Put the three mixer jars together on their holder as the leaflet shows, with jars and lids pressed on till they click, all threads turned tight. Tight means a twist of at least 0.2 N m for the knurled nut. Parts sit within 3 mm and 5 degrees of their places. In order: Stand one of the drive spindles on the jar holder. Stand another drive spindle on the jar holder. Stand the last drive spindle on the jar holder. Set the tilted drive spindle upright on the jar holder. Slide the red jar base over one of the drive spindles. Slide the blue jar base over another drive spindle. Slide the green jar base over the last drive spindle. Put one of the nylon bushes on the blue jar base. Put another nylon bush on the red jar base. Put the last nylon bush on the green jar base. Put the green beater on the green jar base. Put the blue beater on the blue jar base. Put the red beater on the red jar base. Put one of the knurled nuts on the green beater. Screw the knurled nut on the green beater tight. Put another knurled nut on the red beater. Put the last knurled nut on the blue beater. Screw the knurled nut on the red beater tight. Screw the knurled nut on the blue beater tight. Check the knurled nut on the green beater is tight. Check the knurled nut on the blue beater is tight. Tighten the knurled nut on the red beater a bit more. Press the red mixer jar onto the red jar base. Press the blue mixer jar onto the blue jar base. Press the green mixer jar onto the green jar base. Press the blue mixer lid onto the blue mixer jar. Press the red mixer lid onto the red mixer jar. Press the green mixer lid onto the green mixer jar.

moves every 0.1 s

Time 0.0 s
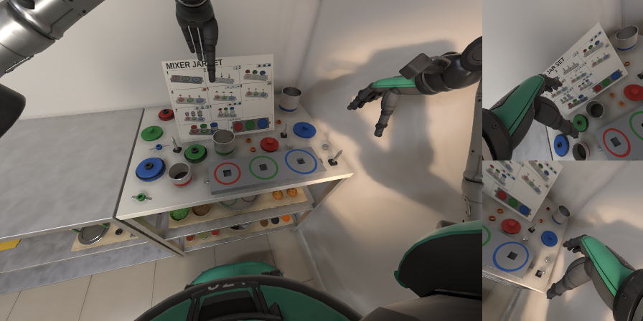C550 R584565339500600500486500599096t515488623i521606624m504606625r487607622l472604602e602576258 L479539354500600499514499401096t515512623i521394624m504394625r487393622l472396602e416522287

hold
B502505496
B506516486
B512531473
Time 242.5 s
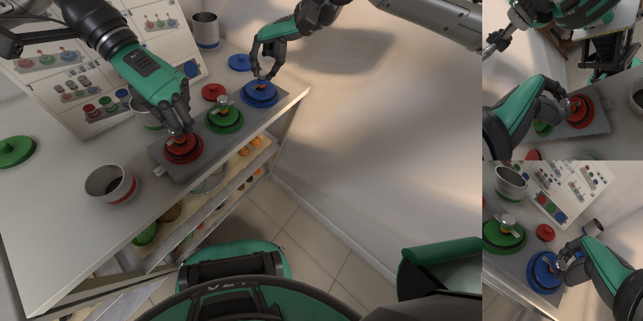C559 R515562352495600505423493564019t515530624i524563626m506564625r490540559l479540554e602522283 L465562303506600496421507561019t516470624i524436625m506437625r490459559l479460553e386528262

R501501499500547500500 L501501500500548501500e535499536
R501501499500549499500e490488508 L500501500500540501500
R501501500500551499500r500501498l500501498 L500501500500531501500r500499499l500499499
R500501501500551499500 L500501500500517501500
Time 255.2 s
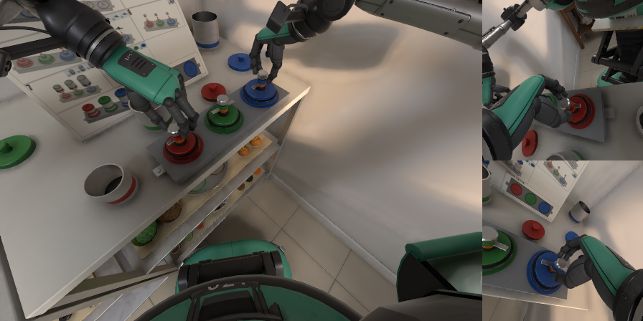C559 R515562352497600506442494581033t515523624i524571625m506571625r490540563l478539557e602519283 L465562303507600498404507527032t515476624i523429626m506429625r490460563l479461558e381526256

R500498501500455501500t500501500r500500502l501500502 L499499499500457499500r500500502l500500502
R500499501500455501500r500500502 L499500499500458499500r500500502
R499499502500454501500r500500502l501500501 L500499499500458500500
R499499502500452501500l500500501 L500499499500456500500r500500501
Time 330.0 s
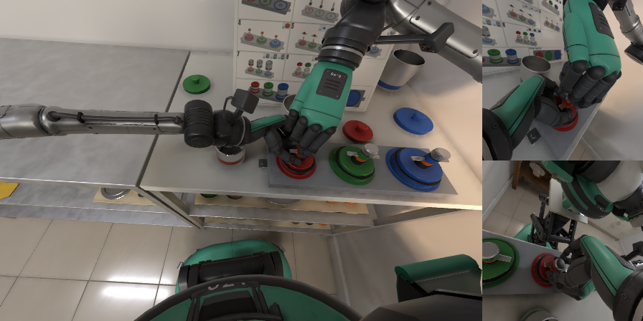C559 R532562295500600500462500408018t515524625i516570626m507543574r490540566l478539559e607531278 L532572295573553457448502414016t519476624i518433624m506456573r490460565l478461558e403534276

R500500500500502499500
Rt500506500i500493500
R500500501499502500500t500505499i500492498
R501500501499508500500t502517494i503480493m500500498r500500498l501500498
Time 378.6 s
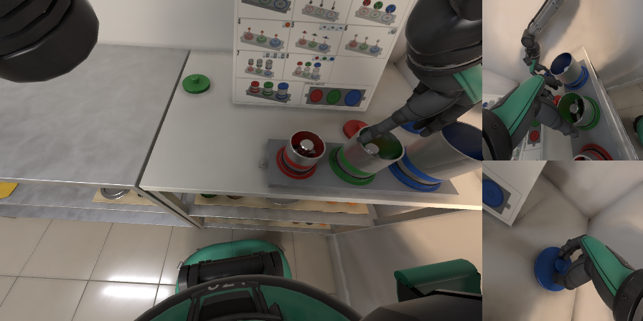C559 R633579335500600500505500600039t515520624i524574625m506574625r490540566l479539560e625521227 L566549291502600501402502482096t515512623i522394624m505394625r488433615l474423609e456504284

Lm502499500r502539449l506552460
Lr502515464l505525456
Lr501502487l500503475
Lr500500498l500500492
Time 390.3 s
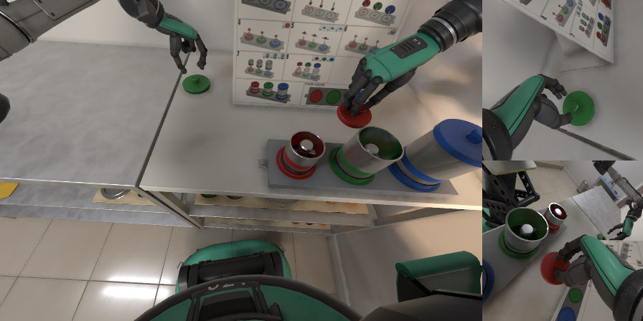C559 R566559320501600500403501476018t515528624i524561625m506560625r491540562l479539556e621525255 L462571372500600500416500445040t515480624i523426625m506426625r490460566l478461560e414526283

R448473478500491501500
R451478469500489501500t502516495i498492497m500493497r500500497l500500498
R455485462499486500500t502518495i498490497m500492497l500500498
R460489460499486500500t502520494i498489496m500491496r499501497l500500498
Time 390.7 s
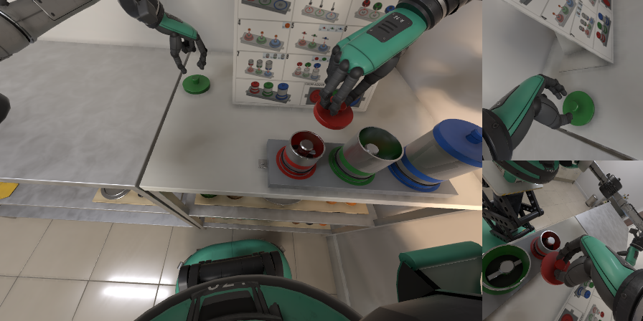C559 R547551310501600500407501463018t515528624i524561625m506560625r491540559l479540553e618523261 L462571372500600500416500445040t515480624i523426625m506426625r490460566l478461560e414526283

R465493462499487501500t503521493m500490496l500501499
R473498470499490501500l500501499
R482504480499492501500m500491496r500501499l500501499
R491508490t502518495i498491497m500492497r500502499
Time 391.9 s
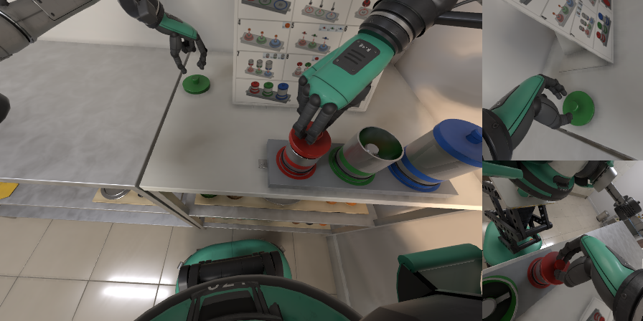C559 R532553295501600500416500446018t515528624i524561625m506560625r490543556l478542551e616524265 L462571372500600500416500445040t515480624i523426625m506426625r490460566l478461560e414526283

R499502500497500498500
R499502501496500497500e497498506
R500502501496500497500
R500502501496500497500
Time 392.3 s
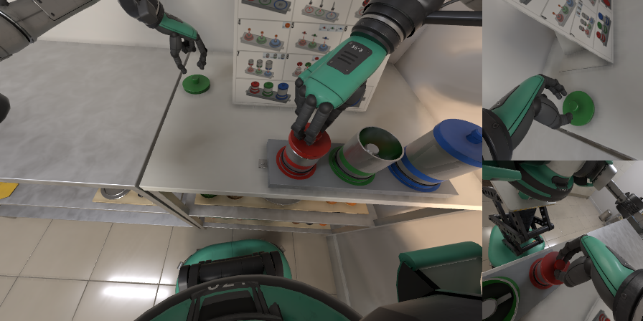C559 R532554295504600494416500446018t515528624i524561625m506560625r490543556l478542551e615524267 L462571372500600500416500445040t515480624i523426625m506426625r490460566l478461560e414526283

R499502501497500497500
R499502501497500497500
R500502500497500497500
R500502500
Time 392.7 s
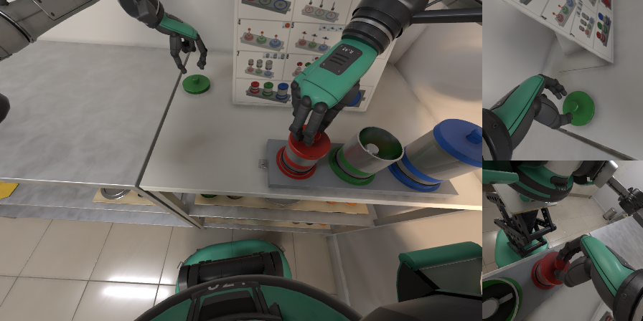C559 R532555295508599489416501445018t515528624i524561625m506560625r490543556l478542551e613524270 L462571372500600500416500445040t515480624i523426625m506426625r490460566l478461560e414526283

hold
hold
hold
R500499500500501501500
R501500500500501502500
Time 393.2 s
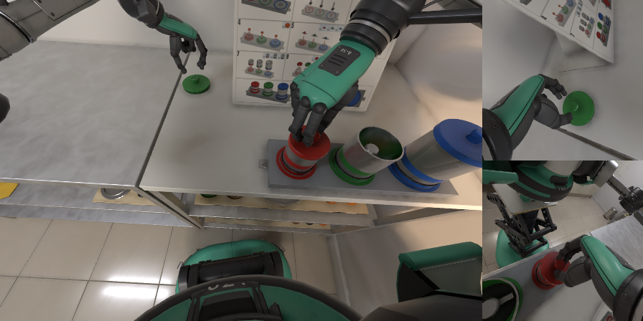C559 R532555295508599489416501446018t515528624i524561625m506560625r490543556l478542551e613524270 L462571372500600500416500445040t515480624i523426625m506426625r490460566l478461560e414526283

R501503500501500502500
R501505499
R500506499
R500506500
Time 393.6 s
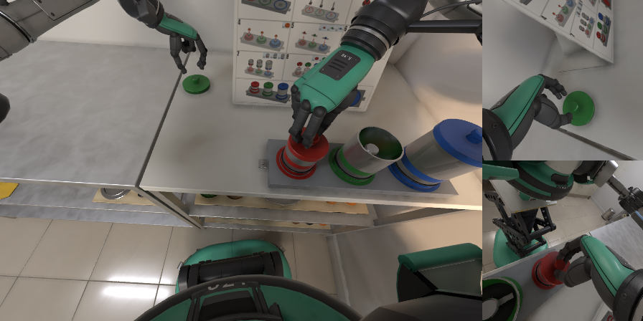C559 R532557295507599490416500446018t515528624i524561625m506560625r490543556l478542551e614525269 L462571372500600500416500445040t515480624i523426625m506426625r490460566l478461560e414526283

R500505500
R500507500t502516496i498491497
R500509500t502518495i498490497m500493498
R501511500t502521494i498489497m500493498
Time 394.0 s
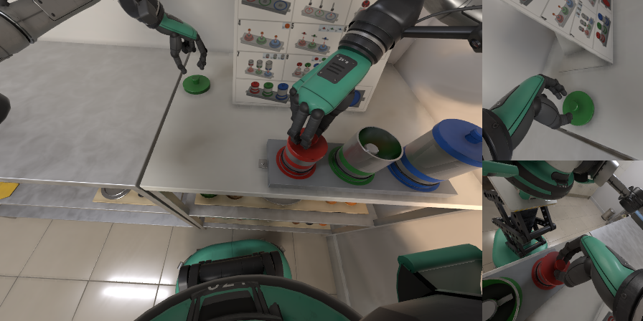C559 R532558295506599490416500446018t515527624i524560625m506559624r490543556l478542551e614525269 L462571372500600500416500445040t515480624i523426625m506426625r490460566l478461560e414526283

R501513500t502522493i498490497m500491496
R501514500
hold
R500514501498500500500
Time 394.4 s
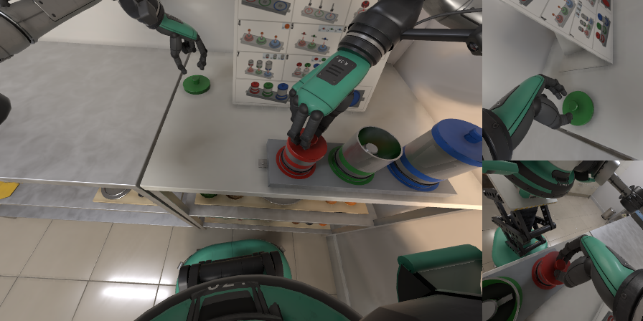C559 R532558295507599491416501446017t515527624i523560625m506558624r490543556l478542551e614525269 L462571372500600500416500445040t515480624i523426625m506426625r490460566l478461560e414526283

hold
hold
R500507500499499500500t501511498i499495499m500496499 L502510500
R500501500500498500500t500500501i500499500m500499500 L504519498
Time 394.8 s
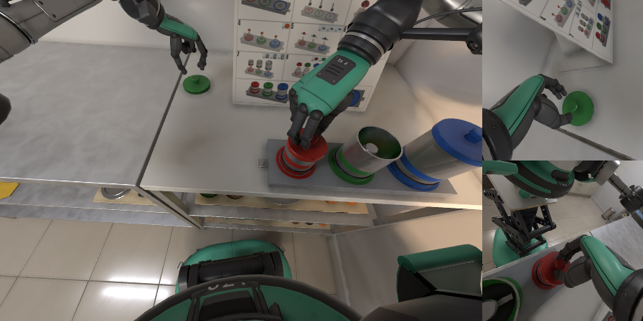C559 R532558295507599491416501446017t515527624i523560625m506558623r490543556l478542551e614525269 L463572372500600500416501445040t515480624i523426625m506426625r490460566l478461560e414527283

R500500500t500499500i500501500m500501500 L503522498
Rt500499500i500502500m500502500 L501516499500501501500
R500500499t500498500i500502500m500502500 L500509499
Rt500497500i500503500m500503500 L500503500500500500500
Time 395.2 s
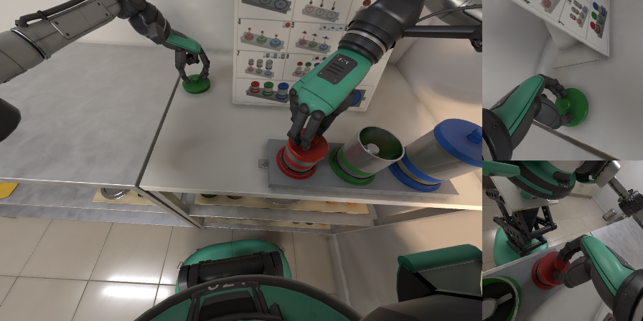C559 R532558295507599491417501445022t515525624i524563625m506560624r490543556l478542551e614525269 L463579371499600500416499446040t515480624i523426625m506426625r490460566l478461560e413530282

Rt500492500i500510500m500513501r500499504l500498503
R500499500t500491500i500510500r500499503l500499503
R500492500t500492500m500510501r500498506l501498506
R500484500t500499500m500506501r500499504l501499503
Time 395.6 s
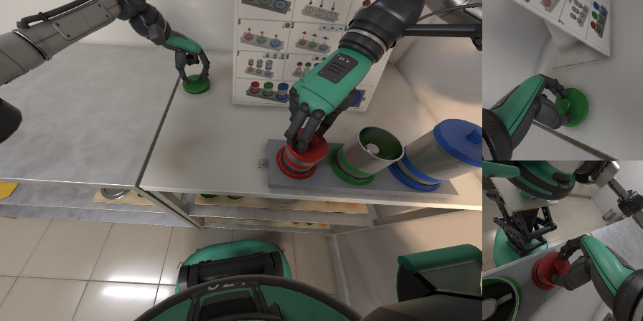C559 R532557295507599491417500445042t515516624i524573625m506573625r490541560l478540554e614525269 L463579371500600500416500446040t515480624i523426625m506426625r490460566l478461560e413530282

R500481500t500503500m500502501l500500502
R500482499t500504500r500500502l500500502
R500489499m500499500r500500502
R500496500r500500502
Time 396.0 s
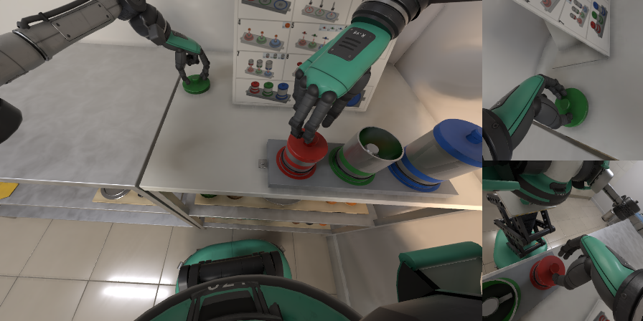C559 R532550295507599491417501445040t515519624i524573625m506575626r490541563l478540557e613524270 L463579371500600500416500446040t515480624i523426625m506426625r490460566l478461560e413530282

Rr500500502l500500502
hold
R501499501e502497498 Lt500497500i500503500m500502500
R508494506500501500500r500499501e503496496 L501500499500499500500t500495500i500505500m500504500
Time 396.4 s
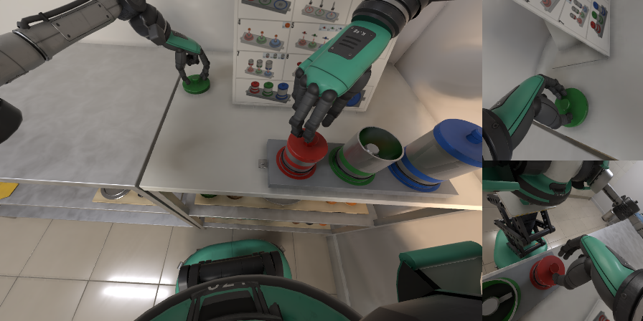C559 R532550295507599491417500445040t515519624i524573625m506574625r490541565l478540559e613523270 L463579371500600500416500446039t515480624i523426625m506427625r490460566l478461560e413530282

R517487514500505500500e504497494 L501500498500498500500t500495500m500504500
R526481521501512501500e508496487 Lt500496500i500505500m500504500
R532477525502518501500 Lt500496500i500505500m500504500
R534475527502522501500 Lt500496500i500505500m500504500
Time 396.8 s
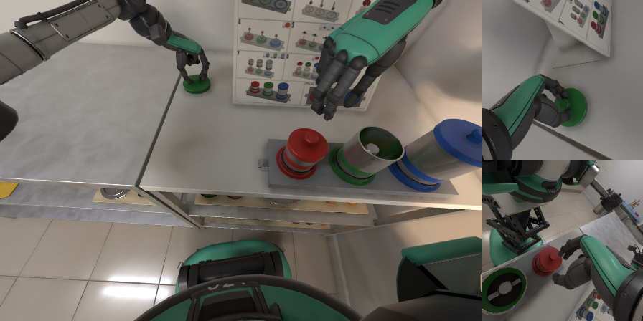C559 R542542303504600491409500459040t515519624i524573625m506574625r490540566l478540559e616521265 L464579371500600500417500444027t515475624i523433625m506432625r490460566l478461560e412530282

R534475527502524501500 Lt500496500i500505500m500504500
R534475527503525500500 Lt500496500i500505500m500504500
R534475528503525500500 Lt500495500i500501500m500504500
R533475528503525500500 Lt500500499m500505500
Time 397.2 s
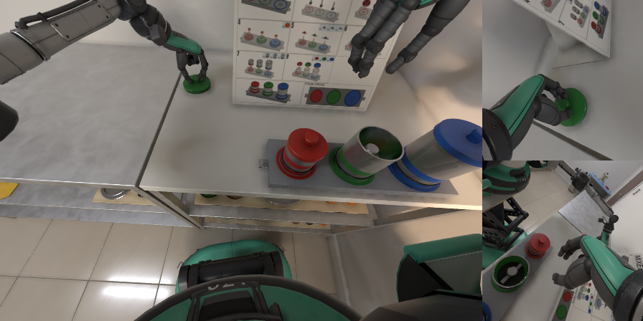C559 R556532315500600494400500494040t515519624i524573625m506574625r490540566l478540559e619520259 L464579371500600500417500444021t515472625i524437626m506436625r490460566l478461560e412530282

R533476527503525500500 Lt500494498i500504499m500502499
R533475527503524499500 Lt501486496i499509497m500505497r500500497l501500498
R533475527503524499500 L500498499t502478493i499511496m499507496
R531476526502522499500 L501486498t502478493m499509496r500500497l501499497e497491499
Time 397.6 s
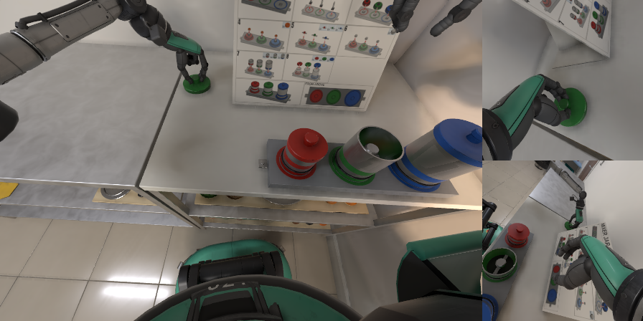C559 R570521327499600498404500529040t515519624i524573625m506574625r490540566l478540559e619519259 L464579371500600500417500444018t515471624i524438625m506438625r490460564l479461558e412530282

R529478525502518499500e496491507 L504474495i498510497r500500497e495485498
R523482520502511499500 L511467485500502499500i498511497r500500497l501500498e490484495
R517487514501505499500 L521468474500503499500r500500497l500500498
R508494507 L528471463500504499500r500500497l500500498
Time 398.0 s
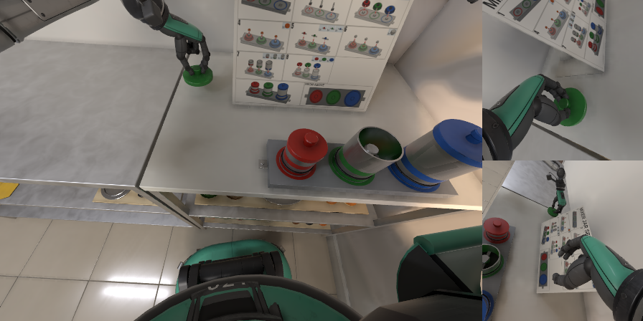C559 R581514336499600499412499547040t515519624i524573625m506574625r490540566l478540559e617515262 L468568365500600500416501446017t514470624i524438625m506438624r490460561l479460555e408524280

R502497502 L534474456500505499500
L536475453500505499500t503480494r500499497l500499498e486487491
L538475453500505499500e492484494
L540477454499505499500e498484497
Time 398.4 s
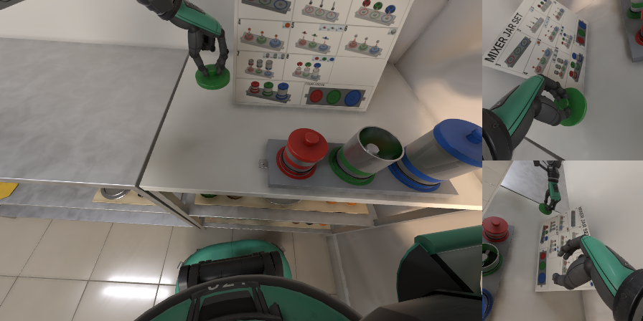C559 R582513336500600500412500547040t515519624i524573625m506574625r490540566l478540559e616515263 L483556346501600501412502452017t514470624i524438625m506438624r490459557l478459553e402518276

R500500500 L542478456499505499500t504480493r500499499l500499498
L545481458
L548484460500502500500
L551487462500503500500m500508497r499499499
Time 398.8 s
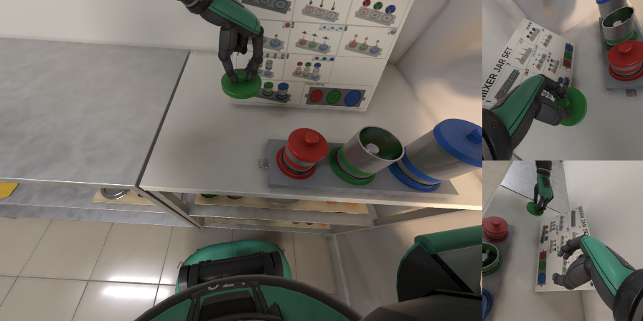C559 R582513336500600500412500547040t515519624i524573625m506574625r490540566l478540559e616515263 L502548328502600501410502456017t515470624i524438626m506438624r490458557l478458551e406512277

L552489464499505500500e528484511
L554492467499505500500e534485512
L556494470500505500500e539487512
L557496471500505500500e544489511
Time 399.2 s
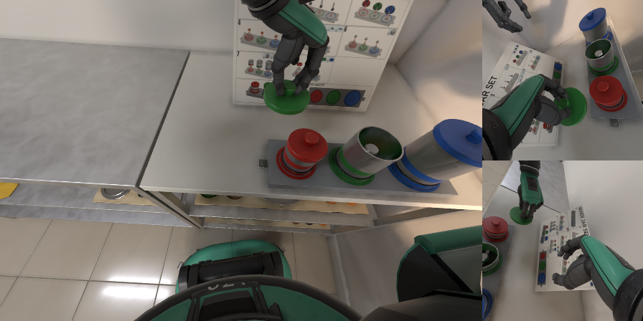C559 R582513336500600500411500547040t515519624i524573625m506574625r490540566l478540559e616515263 L524545314501600501407502463017t515469624i524438626m506438625r490458556l478458551e420506282

L557496471500505500500e547491509
L557496471500505500500i497512496r500499500e549492506
L556497472500505500500e551487501
L554497474500505500500e548482494
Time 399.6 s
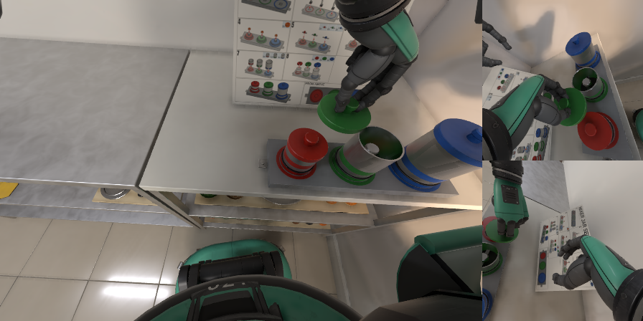C559 R582513336500600500411500547040t515519624i524573625m506574625r490540566l478540559e616515263 L548543301501600500405500470017t515469624i523438626m506438625r490457556l478458551e441501284

L549497476500504500500e546486492
L537502481500503500500
L525505487
L512509494
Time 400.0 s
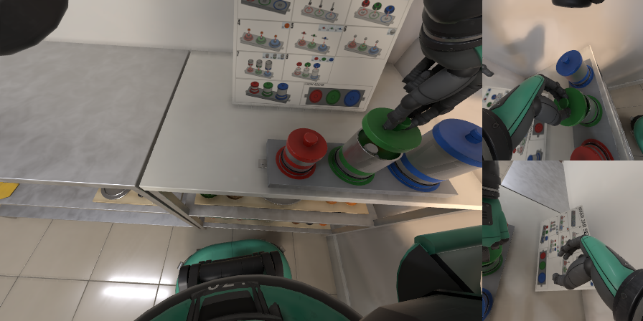C559 R582513336500600500411500547040t515519624i524573625m506574625r490540566l478540559e616515263 L565544293500600500403500474017t515470624i523438626m506438625r490457556l478458551e457499282

L504509498
L500508500
L499506500t502481494
hold
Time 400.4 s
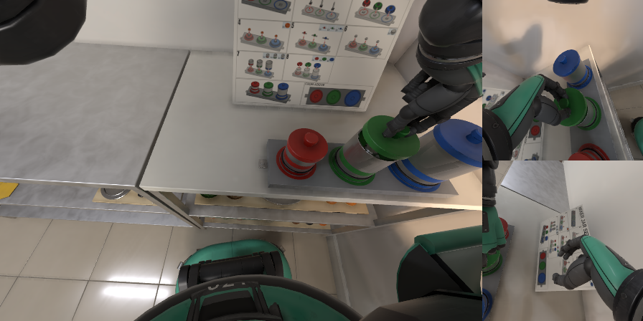C559 R582513336500600500411500547040t515519624i524573625m506574625r490540566l478540559e616515263 L566548292500600500403500474017t515470624i523438626m506438625r490457556l478458551e458500282

hold
hold
L500500500
hold
L499502500499501499500
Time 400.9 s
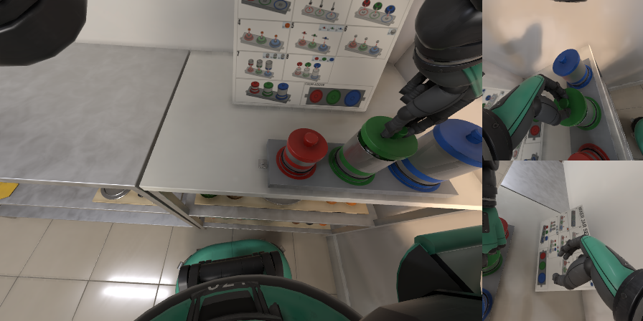C559 R582513336500600500411500547040t515519624i524573625m506574625r490540566l478540559e616515263 L566548292500600500403500474017t515470624i523438626m506438625r490457556l478458551e458500282

L498503501498501499500
L498504501497500499500
L498503501497500499500
hold
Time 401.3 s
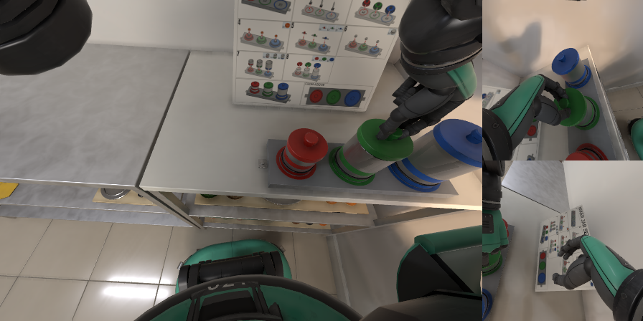C559 R582513336500600500411500547040t515519624i524573625m506574625r490540566l478540559e616515263 L565550293502600496403501475017t515470624i523438626m506438625r490457556l478458551e457503283

L500500499499500500500
L500500499t501480494
hold
hold
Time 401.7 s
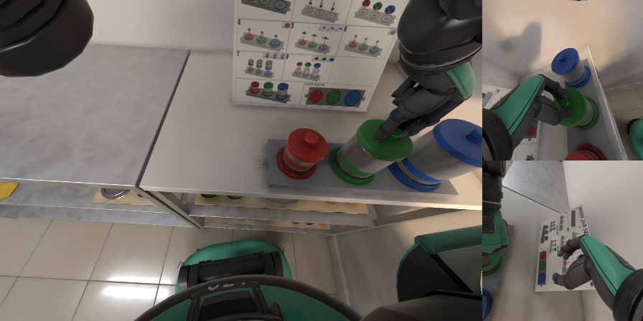C559 R582513336500600500411500547040t515519624i524573625m506574625r490540566l478540559e616515263 L565550293502600495403500475017t514470624i523438626m506438625r490457556l478458551e456503283

L500500499
L500500498
L500502498
L500505499
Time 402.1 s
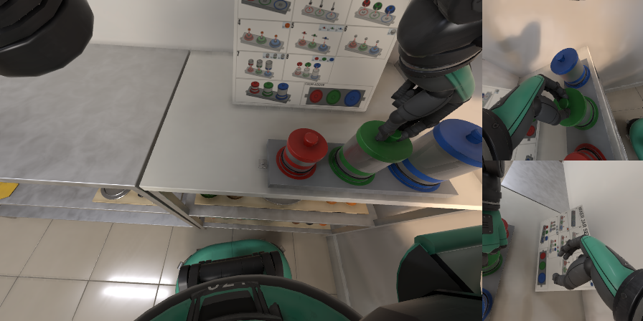C559 R582513336500600500411500547040t515519624i524573625m506574625r490540566l478540559e616515263 L565550292502600495403500475017t514470624i523438626m506438625r490457556l478458551e456503283

L500506500
L500506500
L500505500
L499506500
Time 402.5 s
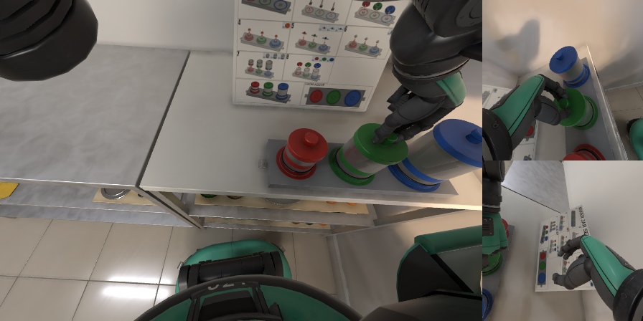C559 R582513336500600500411500547040t515519624i524573625m506574625r490540566l478540559e616515263 L565552292502600495403501475017t514470624i523438626m506438625r490457556l478458551e457504284

L500508500
L500510500
L500513500
L499515500e499502501
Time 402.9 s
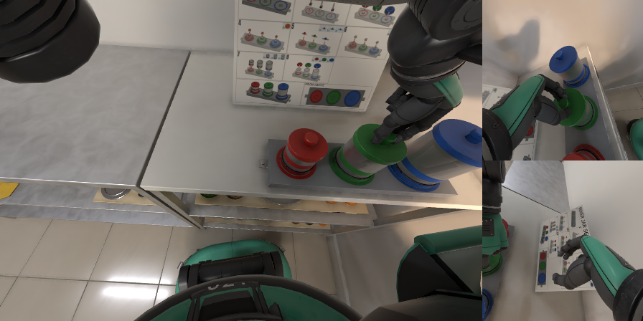C559 R582513336500600500411500547040t515519624i524573625m506574625r490540566l478540559e617515263 L566553293502600495403501474017t514469624i523438626m506438625r490457556l478458551e457505284

Le498500500
hold
hold
hold
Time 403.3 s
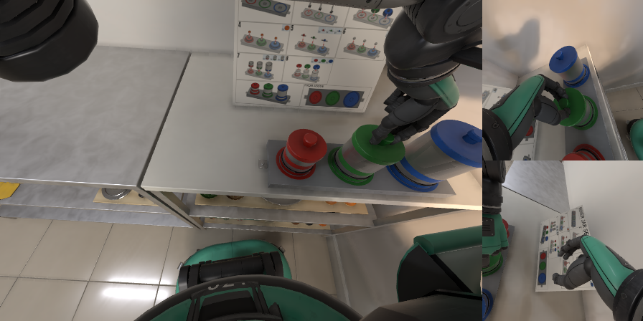C559 R582514337500600500411500547040t515519624i524573625m506574625r490540566l478540559e617515263 L566553293502600495403501474017t514469624i523437626m506437625r490457556l478458551e457504284

L500507500500499500500t502485495i499509497m500506497
L500501500500498500500t501495499i500503499m500502499
L500500499t500501500i500499500m500499500
L500500499t500501500m500499500
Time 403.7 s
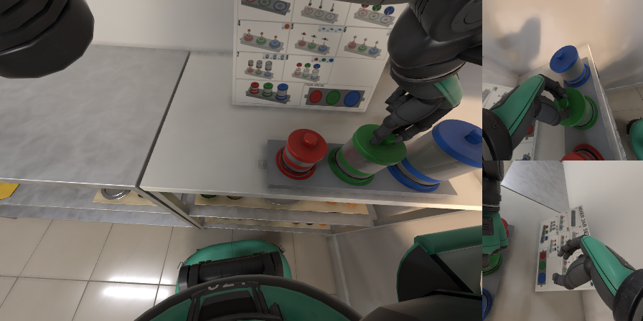C559 R582514336500600500411500547040t515519624i524573625m506574625r490540566l478540559e616515263 L565553292502600495404501473020t514470624i524436626m506436625r490457556l478458551e456503284

Lt500502500i499498500m500498500
Lt500502500i500498500m500498500
Lt500506500i500494500m500494500r500501501l500501501
L500498500t501511500i500490499m500489500r500500503
